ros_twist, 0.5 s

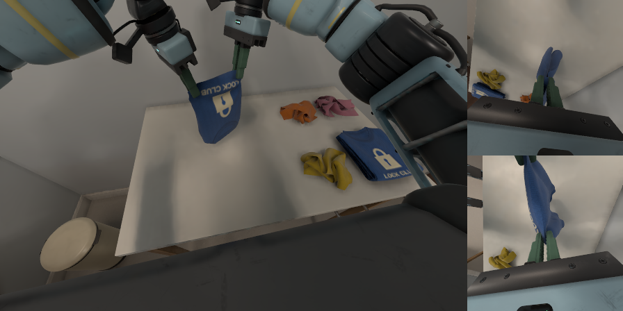R 620 -114 1068, -14 20 -97, 91 41 -5, 8. L 564 13 1065, 4 -24 -97, 91 40 -7, 8. Base. Head -11 54. Camera 190 -15 1286, 57 -12 -81, -20 -98 0

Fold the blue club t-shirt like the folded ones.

right_twist: {linear: {x: 0.000, y: 0.000, z: 0.000}, angular: {x: 0.00, y: 0.00, z: 0.01}}
right_gripper: {position: 0.004}
left_twist: {linear: {x: -0.001, y: 0.001, z: 0.001}, angular: {x: 0.00, y: -0.01, z: 0.01}}
left_gripper: {position: 0.006}
cmd_vel: {linear: {x: 0.000, y: 0.000}, angular: {z: 0.000}}
head: {pan: 0.00, tilt: 0.00}
